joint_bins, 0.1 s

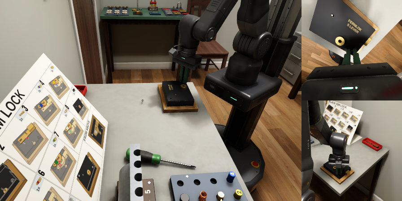R joints 4 26 119 0 36 167, 365 -89 61, 0 0 -100, 16 -99 0, 8. Torso joints 416. Base. Camera 942 434 489, -50 -65 -58, -81 59 3

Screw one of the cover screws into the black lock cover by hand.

128 128 127 129 129 128 37 128 128 128 128
